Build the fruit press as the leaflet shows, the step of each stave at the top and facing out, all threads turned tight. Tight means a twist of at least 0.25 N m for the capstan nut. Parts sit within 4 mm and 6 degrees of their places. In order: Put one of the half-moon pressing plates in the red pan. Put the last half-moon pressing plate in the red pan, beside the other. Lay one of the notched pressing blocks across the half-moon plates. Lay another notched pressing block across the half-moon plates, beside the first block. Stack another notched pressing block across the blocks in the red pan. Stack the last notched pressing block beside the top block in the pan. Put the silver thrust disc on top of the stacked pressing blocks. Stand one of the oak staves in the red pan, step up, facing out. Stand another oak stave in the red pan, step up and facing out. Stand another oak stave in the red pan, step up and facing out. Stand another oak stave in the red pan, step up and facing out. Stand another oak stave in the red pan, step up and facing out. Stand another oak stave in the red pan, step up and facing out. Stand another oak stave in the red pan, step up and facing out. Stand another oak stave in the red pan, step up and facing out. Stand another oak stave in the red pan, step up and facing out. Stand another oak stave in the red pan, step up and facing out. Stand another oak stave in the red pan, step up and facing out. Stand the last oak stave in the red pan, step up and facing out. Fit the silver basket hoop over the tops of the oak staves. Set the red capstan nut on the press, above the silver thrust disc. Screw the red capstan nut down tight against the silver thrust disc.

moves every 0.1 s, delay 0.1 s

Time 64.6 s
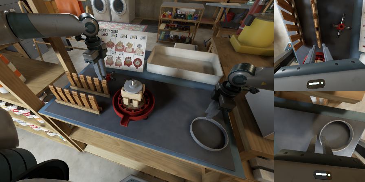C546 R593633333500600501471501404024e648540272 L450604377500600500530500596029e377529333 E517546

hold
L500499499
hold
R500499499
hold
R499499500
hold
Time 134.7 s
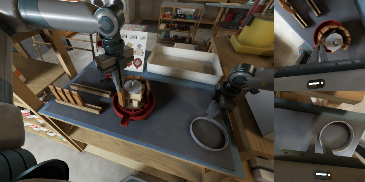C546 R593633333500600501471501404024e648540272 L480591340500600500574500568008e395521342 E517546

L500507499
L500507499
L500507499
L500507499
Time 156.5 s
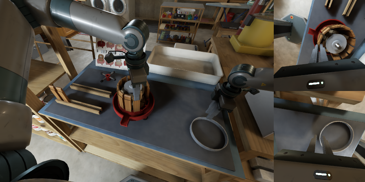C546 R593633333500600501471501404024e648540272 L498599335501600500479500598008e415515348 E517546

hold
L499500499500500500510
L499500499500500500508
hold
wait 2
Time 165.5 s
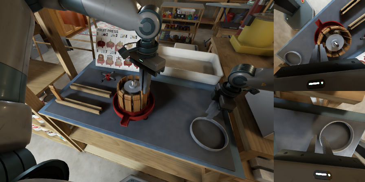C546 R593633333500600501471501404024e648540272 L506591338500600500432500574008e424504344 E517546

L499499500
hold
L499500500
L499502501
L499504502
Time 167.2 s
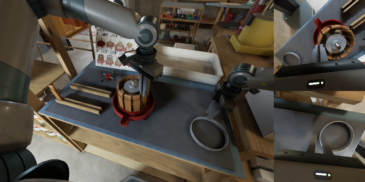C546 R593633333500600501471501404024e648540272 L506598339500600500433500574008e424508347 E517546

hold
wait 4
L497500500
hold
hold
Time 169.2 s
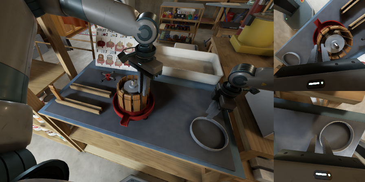C546 R593633333500600501471501404024e647540272 L504593339500600500431500573016e421505345 E517546

L451475507500475500500
L438485510500469500500
L430493511500466500500
L427501513500465500500e431512474
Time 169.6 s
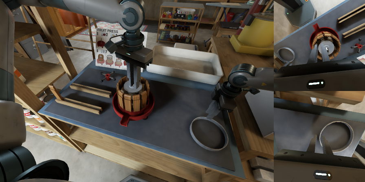C546 R593633333500600501471501404024e647540272 L493586341500600500417500556016e409502340 E517546

L426505513500465500500e432516472
L426509513500464501500e435519470
L426511513500464501500
L426513513500464501500
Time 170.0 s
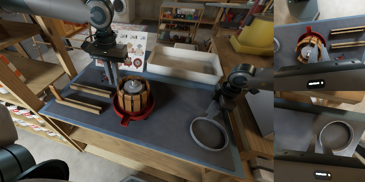C546 R593633333500600501471501404024e648540272 L468588346501600500401501517016e382509328 E517546

L426513513500464501500
L426514513501464501500
L427514513501464501513e449545465
L427514513501465501500e454545464
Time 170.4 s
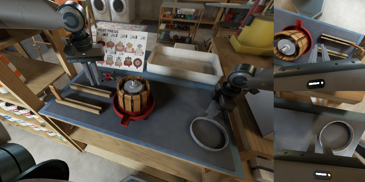C546 R593633333500600501471501404024e648540272 L445592351501600500402501478016e364520317 E517546

L427513514500465501500e459544464
L426512515500464501500e464539463
L427512515500464501500e469536464
L427512515500464501500e474534466
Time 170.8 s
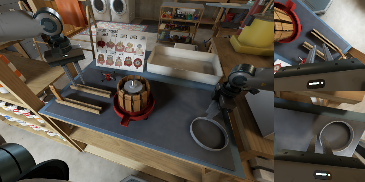C546 R593633333500600501471501404024e648540272 L426596355500600500415501448029e354531308 E517546

L427512515500464501500e478531468
L427511515500464501500
L427511515501465501500
L431510515501468501500
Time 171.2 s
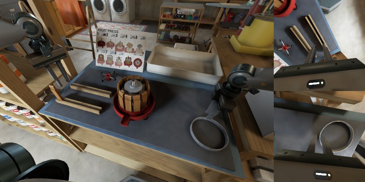C546 R593633333500600501471501404024e648540272 L403600360501600500441500419029e346542297 E517546

L437509513501473501500
L454506509500482501500
L473503505
L489500502
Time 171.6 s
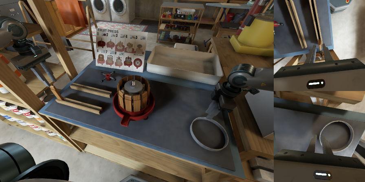C546 R593633333500600501471501404024e648540272 L383604364501600500468500405029e343549290 E517546

hold
hold
L500498499501500501500
hold
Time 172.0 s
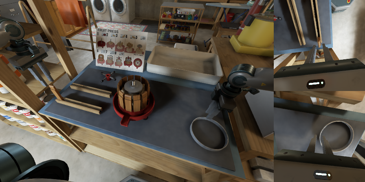C546 R593633333500600501471501404024e648540272 L380604365500600500471500404029e342550290 E517546

hold
L503507499
L505515499
L505522499
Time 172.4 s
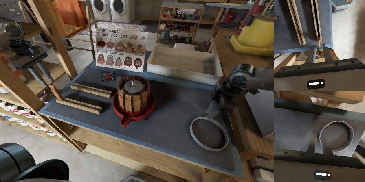C546 R593633333500600501471501404024e648540272 L381605365499600500471500404029e342550290 E517546

L503523499500500499500
L502517499
L501510499500500499471
hold
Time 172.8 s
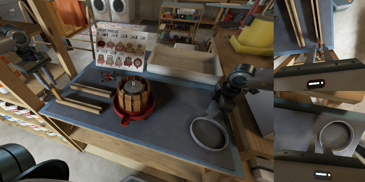C546 R593633333500600501471501404024e648540272 L381611365500600500471500404029e342551289 E517546

hold
hold
L501497499
L501488498
L501476498500501500500
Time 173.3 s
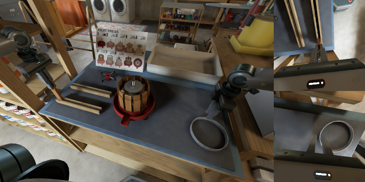C546 R593633333500600501471501404024e648540272 L382612365500600500471500404008e342551289 E517546

L503465498500506500500
L506459497500514500500
L515455494500525501500
L525454490500535501500
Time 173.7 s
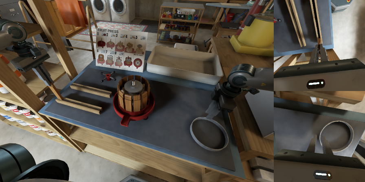C546 R593633333500600501471501404024e648540272 L382604365500600500467500406008e343550290 E517546

L538456486500543501500
L547461482500547500500
L553466479499549500500
L556471477499550500500
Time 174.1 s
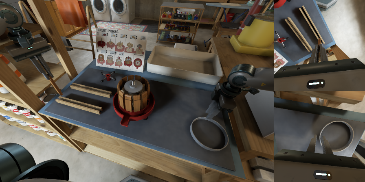C546 R593633333500600501471501404024e648540272 L391591362499600501432500427008e344545294 E517546

L558475476499550500500e514472521
L559478475499550500500e516470522
L560480474500550500500e518469523
L560482473499550500500e519469524
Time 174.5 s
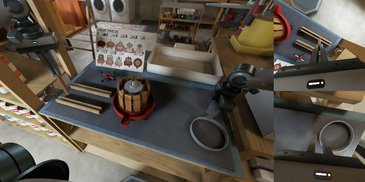C546 R593633333500600501471501404024e648540272 L409583355499600500404499472008e348537300 E517546

L560484472499550499500e523469526
L560485472499550499500e526468527
L560486471499550499500
L560487471500550500500
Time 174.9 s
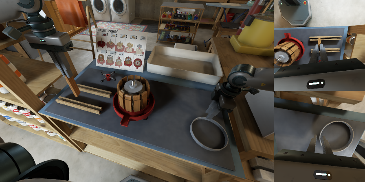C546 R593633333500600501471501404024e648540272 L427578347499600500403499525008e354528307 E517546

L560489470500550500500
L560490469499550500500e539468531
L560491469499550499500e543468530
L560491469499550499500
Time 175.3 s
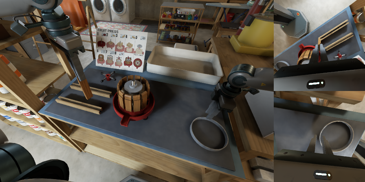C546 R593633333500600501471501404024e648540272 L445574338499600501429498571008e365518316 E517546

L561492470499550499500
L561493471499550499500
L562495473499550500500
L563497475500550500500e564480533
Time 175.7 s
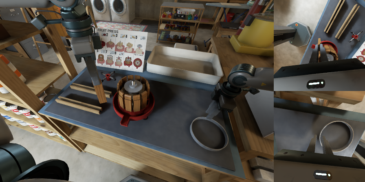C546 R593633333500600501471501404024e648540272 L463572329499600501476499597008e380508326 E517546

L564499478500550499500e568484532
L565501481499550499500e570490531
L565503488499550499500e571499531
L565506494499550499500e571507530
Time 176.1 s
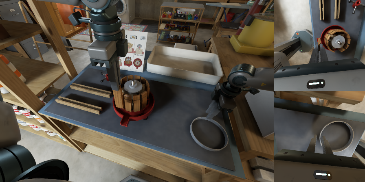C546 R593633333500600501471501404024e648540272 L483571323499600501529500596008e400502336 E517546

L564509504500550499500e568514528
L562513512500550499500e564521526
L557517521500550499500e556528524
L550521529500549499500e548534522
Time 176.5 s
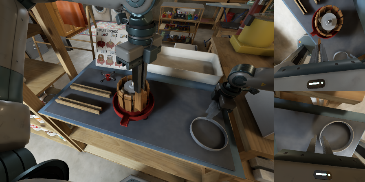C546 R593633333500600501471501404024e647540272 L505574323499600500578501562008e426506346 E517546

L538524536500547499500e534536519
L525526541501545499500
L508528543501544499500
L494529542501542500500
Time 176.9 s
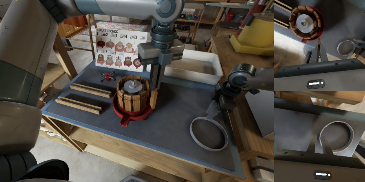C546 R593633333500600501471501404024e647540272 L517581332499600499597501523008e434514351 E517546

L482526536501538500500
L478522528501532500500
L481514518501522500500
hold
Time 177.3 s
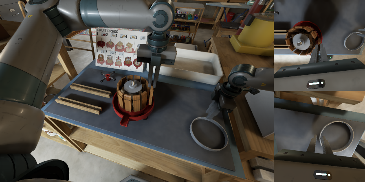C546 R593633333500600501471501404024e647540272 L514589344500600500598500481008e430525353 E517546

L495502503500505500500
hold
hold
L499499499
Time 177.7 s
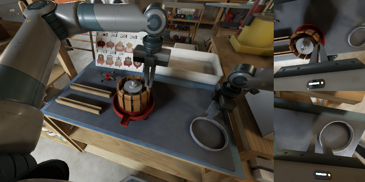C546 R593633333500600501471501404024e648540272 L511591347500600500595500470008e427528354 E517546

hold
L498501499
L497503500
L497506501
L498507500
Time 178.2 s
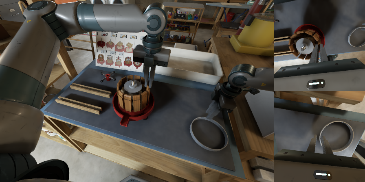C546 R593633333500600501471501404024e648540272 L511592347500600500595500470008e427528354 E517546

L499507500
L499507499
L499507499
L499508499
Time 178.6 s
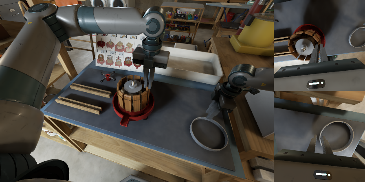C546 R593633333500600501471501404024e648540272 L511594347500600500596500470008e427530354 E517546

L499508499
L499508499e500504501
L499507499e501501500
L499507499e500504501
